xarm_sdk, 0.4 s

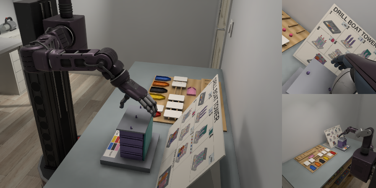R 527 -462 984, 1 6 -100, 100 -4 0, 81, tips 13 -19 99, 18 97 99, 3 98 101, -11 98 98, -23 96 80. Base. Camera 687 -1152 1419, -19 86 -47, 98 22 1
arm.set_servo_cartesian([526.5, -462.4, 984.3, 179.7, -3.4, 87.7])
arm.set_gripper_position(850)
arm.move_thumb(12.6, -18.5, 98.7)
arm.move_index(17.8, 97.4, 99.4)
arm.move_middle(3.5, 97.6, 100.8)
arm.move_ring(-10.6, 98.0, 97.8)
arm.move_little(-23.4, 95.6, 80.0)
base.move(0.0, 0.0, 0.0)

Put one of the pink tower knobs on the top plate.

arm.set_servo_cartesian([527.1, -461.7, 986.7, 179.7, -3.4, 87.7])
arm.move_thumb(12.5, -19.6, 98.2)
arm.move_ring(-10.5, 98.2, 97.7)
arm.move_little(-23.4, 95.7, 80.1)
